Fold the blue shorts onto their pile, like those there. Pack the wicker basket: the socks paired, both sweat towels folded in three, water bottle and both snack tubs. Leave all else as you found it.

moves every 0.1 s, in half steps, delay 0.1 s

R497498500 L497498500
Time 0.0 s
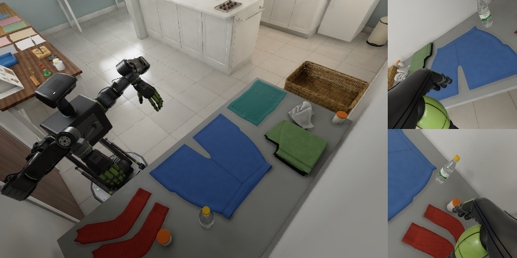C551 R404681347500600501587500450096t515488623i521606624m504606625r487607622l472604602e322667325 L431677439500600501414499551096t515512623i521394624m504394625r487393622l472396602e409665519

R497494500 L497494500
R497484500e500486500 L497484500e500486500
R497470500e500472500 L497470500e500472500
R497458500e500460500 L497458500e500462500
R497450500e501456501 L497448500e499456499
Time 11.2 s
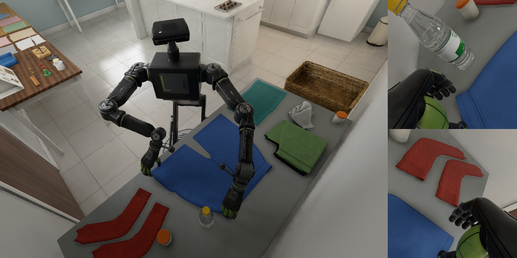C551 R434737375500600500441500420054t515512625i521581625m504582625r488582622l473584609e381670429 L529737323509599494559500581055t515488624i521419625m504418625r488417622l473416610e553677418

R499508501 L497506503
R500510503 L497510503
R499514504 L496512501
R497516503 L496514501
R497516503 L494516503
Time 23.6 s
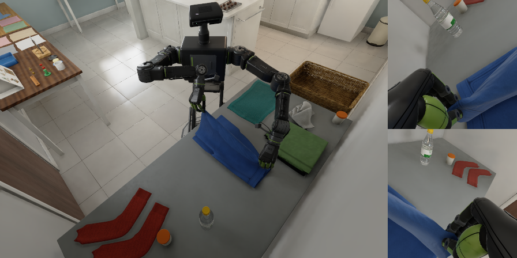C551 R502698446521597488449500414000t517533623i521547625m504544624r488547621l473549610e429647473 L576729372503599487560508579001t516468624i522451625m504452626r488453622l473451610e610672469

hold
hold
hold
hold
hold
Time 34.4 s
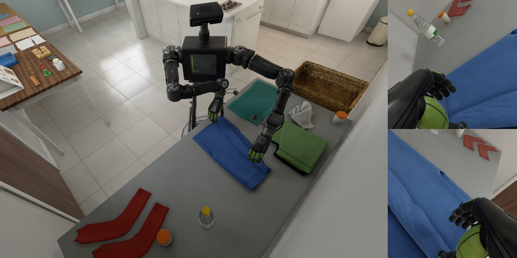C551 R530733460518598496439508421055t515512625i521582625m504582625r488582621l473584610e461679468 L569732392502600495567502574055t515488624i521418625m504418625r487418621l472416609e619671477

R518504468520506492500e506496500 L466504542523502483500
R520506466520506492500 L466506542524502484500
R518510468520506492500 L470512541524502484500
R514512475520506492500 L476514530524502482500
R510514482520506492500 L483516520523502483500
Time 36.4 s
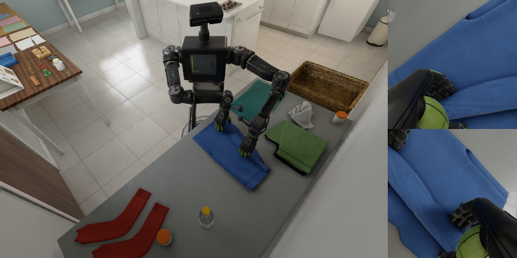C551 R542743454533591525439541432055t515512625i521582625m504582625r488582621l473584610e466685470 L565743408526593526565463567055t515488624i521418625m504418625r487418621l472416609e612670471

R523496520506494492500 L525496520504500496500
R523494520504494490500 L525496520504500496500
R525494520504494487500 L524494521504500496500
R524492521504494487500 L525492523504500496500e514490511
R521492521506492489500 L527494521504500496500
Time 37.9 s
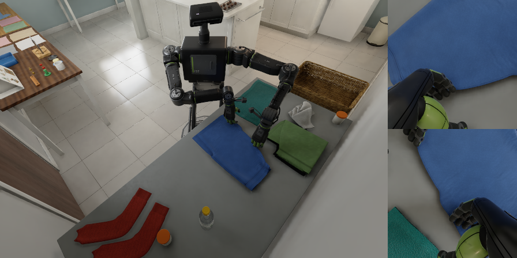C551 R560738469552573544470564429055t515512625i521582625m504582625r488582621l473584610e466692472 L585739424534587535561451563055t515488624i521418625m504418625r487418621l472416609e624667482

R503496506
L501496504
hold
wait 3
L499498501
L499500501
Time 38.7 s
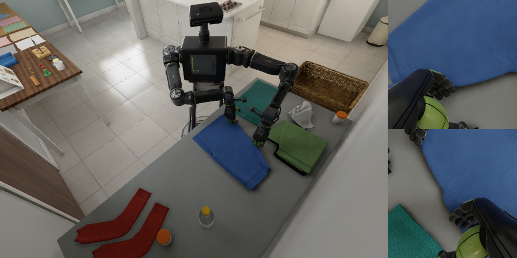C551 R561737470552572545471565430055t515512625i521582625m504582625r488582621l473584610e466692472 L586738424534587536560450562055t515488624i521418625m504418625r487418621l472416609e625667483

hold
hold
hold
R492486497497498500500 L497486503
R486472491494498503500e496462487 L496474504497500503500
R477454483492496506500e492446483 L494460506494498506500
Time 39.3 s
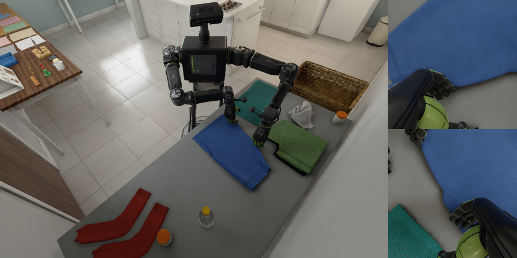C551 R560736469552573545472564429055t515512625i521582625m504582625r488582621l473584610e465689471 L586737424534587535561451563055t515488624i521418625m504418625r487418621l472416609e625666483

R470440479492494508500e487432482 L493448507492498506500
R462430473490494510500e483424483 L489440508490498507500
R456426470487492510500e477422486 L484436510490498510500
R451432467486492511500e475420491 L482440507489496511500e513484521
R451446467486492511500e473430496 L480450508490496510500e506488508
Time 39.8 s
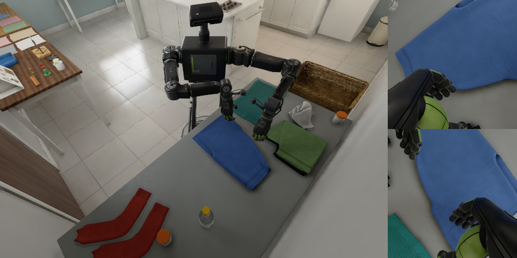C551 R550720461543581540471554421055t515512625i521582625m504582625r488582621l473584610e459669467 L583724425527592528563461568055t515488624i521418625m504418625r487418621l472416609e629663489

R446456466487490510500 L477456508492498508500e507490513
R442466467487488507500 L473466510494498508500
R439470470487488507500 L467468507494496508500
R438468472486490506500 L463464506493496507500
R434472473487490504500 L460468506493498507500
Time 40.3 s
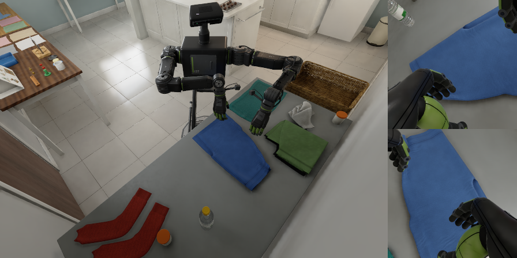C551 R537711453534588533474543413055t515512625i521582625m504582625r488582621l473584610e450661467 L577715426519595523563470572055t515488624i521418625m504418625r487418621l472416609e630661491

R429474474487488504500 L455470506494498508500
R426476477487488507500 L449470503494498508500
R425476479487488507500 L445472501493496507500
R421478480487490507500 L442474501493496507500
R418478480486490506500e432498523 L439474501494498506500
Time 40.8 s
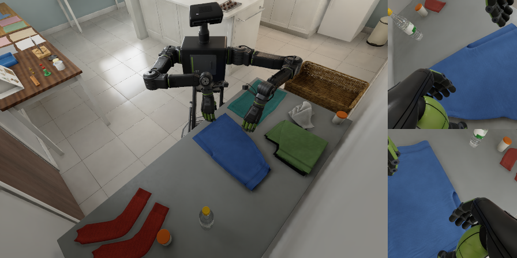C551 R516704444526593525483530406055t515512625i521582625m504582625r488582621l473584610e430656471 L563707427511598517563480575055t515488624i521418625m504418625r487418621l472416609e628659488

R415480483487488504500e426504528 L434476501496498507500
R411482484489488506500e428502532 L428478498494496508500
R408484487487488507500 L424480497493496507500
R407486489486488506500 L422480498493498507500e468486465
R402488490486490506500 L418482500494498508500e463486463
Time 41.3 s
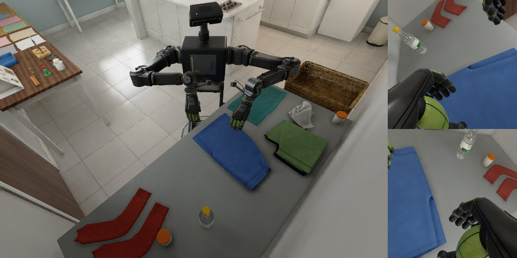C551 R493700439519597515492517402055t515512625i521582625m504582625r488582621l473584610e410656481 L544701426505599512562487578055t515488624i521418625m504418625r487418621l472416609e620656479

R398488491489490506500 L414486498494496508500e458486460
R395490491489488506500 L409488497493496507500e446488455
R397492493487488507500 L408490496493498507500e446488457
R404494494489490506500 L414492496493498507500
R417496496490492504500 L425494496494498506500
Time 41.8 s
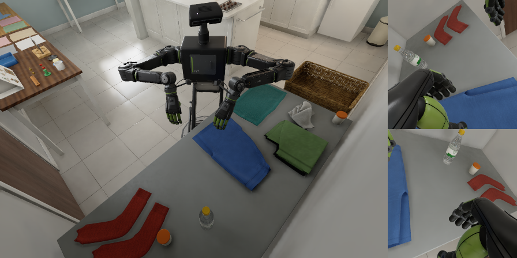C551 R465698435513599505502505400055t515512625i521582625m504582625r488582621l473584610e391659498 L520698424498600507560496580055t515488624i521418625m504418625r487418621l472416609e607652468

R435496497492494503500 L442496498497498506500
R456498499494496503500 L460498500
R479498501 L480498500
L496498501499500501500
R501498501
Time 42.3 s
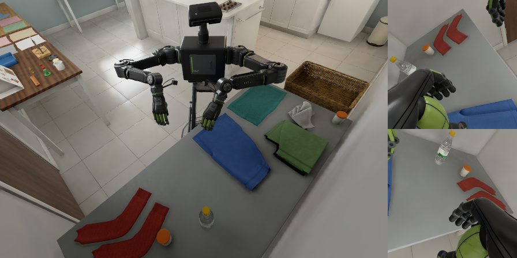C551 R452698434511599500506500400055t515512625i521582625m504582625r488582621l473584610e385660506 L508698423495600505559499580055t515488624i521418625m504418625r487418621l472416609e600652463

hold
hold
L501498501
R503498503 L503498500
R504498501
L504498501
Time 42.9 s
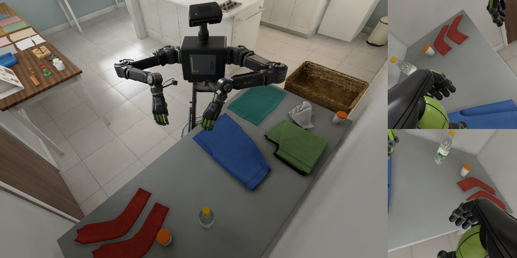C551 R453698434511599501506500400055t515512625i521582625m504582625r488582621l473584610e386660506 L509698423494600504559500580055t515488624i521418625m504418625r487418621l472416609e600652464

hold
hold
hold
B500499502
B502495509
B505490519
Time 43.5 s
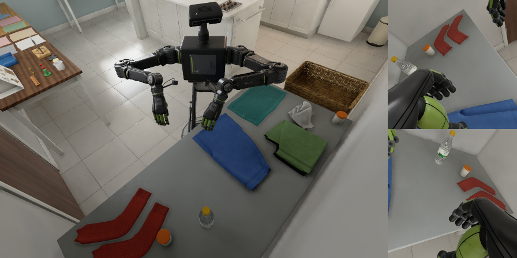C551 R453698434510599501507500400055t515512625i521582625m504582625r488582621l473584610e385660504 L510698423494600504559500581055t515488624i521418625m504418625r487418621l472416609e601652464

B508484529
B511479537
B513475546
B515471554
B518467562
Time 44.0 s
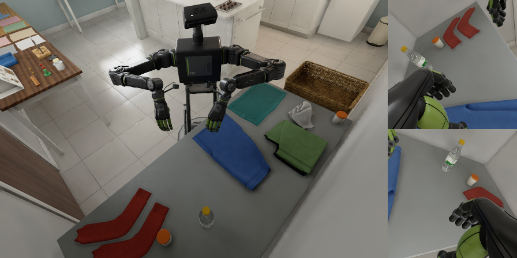C551 R459698421510599502521500402055t515512625i521582625m504582625r488582621l473584610e381660481 L516698419494600504546500589055t515488624i521418625m504418625r487418621l472416609e600652474

B520464568
B521461573
B522459577
B524457580
B525456583
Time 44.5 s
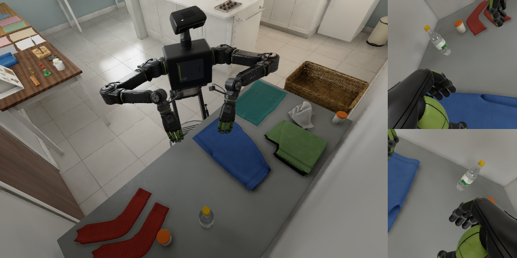C551 R474698402509599505547500412055t515512625i521582625m504582625r488582621l473584610e383660439 L530698416493600502520500598055t515488624i521418625m504418625r487418621l472416609e595652491

B525457582
B524457581
B523458579
B523460576
B522462572
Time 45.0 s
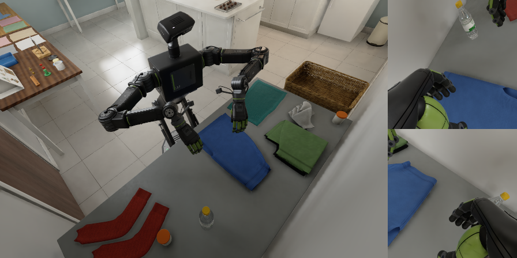C551 R496698387508599508571500430055t515512625i521582625m504582625r488582621l473584610e398660395 L545698416493600500490500600055t515488624i521418625m504418625r487418621l472416609e585652508

B519465566
B517468560
B515472553
B512476545
B509481536
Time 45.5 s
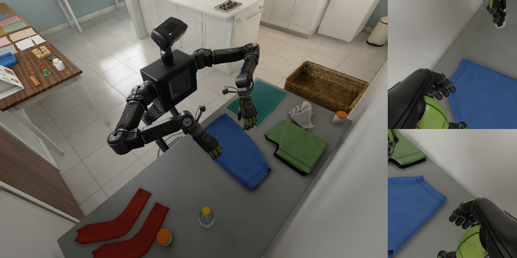C551 R514698380506599509585500447055t515512625i521582625m504582625r488582621l473584610e417660367 L555698419493600498469500595055t515488624i521418625m504418625r487418621l472416609e575652518

B507485527
B505490517
B502496507
hold
hold
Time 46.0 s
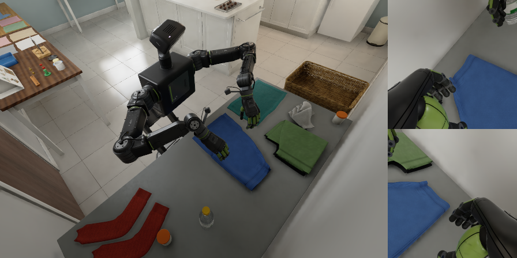C551 R519698379505599509588500452055t515512625i521582625m504582625r488582621l473584610e422660360 L558698420493600498464500593055t515488624i521418625m504418625r487418621l472416609e572652520

hold
hold
hold
R499502501 L499502501
R500514503e503516500 L499514501e500516500
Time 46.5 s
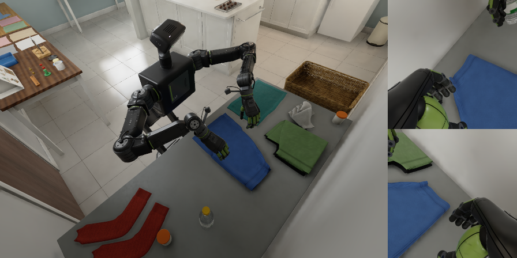C551 R519698379505599509588500452055t515512625i521582625m504582625r488582621l473584610e422661361 L558698421493600498464500593055t515488624i521418625m504418625r487418621l472416609e572652520

R499530504e501534501 L499530504e500534500
R497542503e500548500 L499544504e500548500
R499542501e500548500 L499544501e501548499
R499540501e501540499 L499538501e500542497
R500528503e503530500 L500526500e499530499
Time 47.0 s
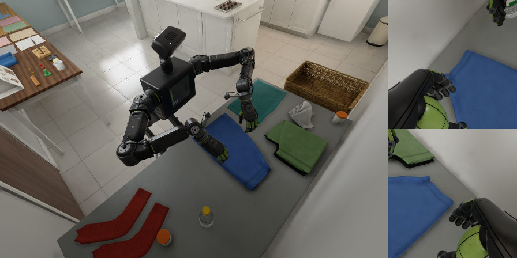C551 R519708379505599509588500452055t515512625i521582625m504582625r488582621l473584610e422669361 L558708421493600498464500593055t515488624i521418625m504418625r487418621l472416609e572661520

hold
hold
R500494500
hold
hold
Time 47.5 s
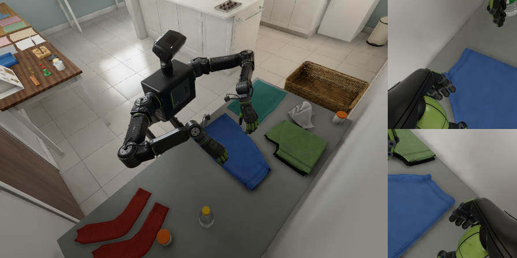C551 R519710379505599509588500452055t515512625i521582625m504582625r488582621l473584610e422673361 L558710421493600498464500593055t515488624i521418625m504418625r487418621l472416609e572665520

R506502497 L503502494
R516506493 L510506484500502500500
R528512486 L518512473500504500500
R537516480501498499500 L524514465499504501500
R544520476 L530520456499506501500
